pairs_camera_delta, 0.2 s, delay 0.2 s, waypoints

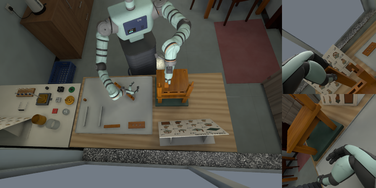R -46 -74 1211, 48 -77 42, 69 63 37, 42, tips 12 12 105, 18 67 106, 3 67 105. L 160 -82 876, 12 37 92, 4 -93 37, 3, tips 13 -29 105, 18 -45 106, 3 -46 105. Base. Camera 2007, -12 -37 -92

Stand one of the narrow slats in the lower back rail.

R: position x=-1 y=-1 z=+0 rotation rx=+0.0 ry=+0.1 rz=+0.0 grip=+1 thumb thumb_x=+0 thumb_y=-1 thumb_z=+0 index index_x=+0 index_y=+0 index_z=+0 middle middle_x=+0 middle_y=+0 middle_z=+0 | L: position x=+5 y=+22 z=+56 rotation rx=+0.1 ry=+0.0 rz=+0.2 grip=-3 thumb thumb_x=+2 thumb_y=-12 thumb_z=-4 index index_x=-1 index_y=+10 index_z=-4 middle middle_x=+0 middle_y=+3 middle_z=-1 | base forward=+0 left=-1 turn_left=+0.0
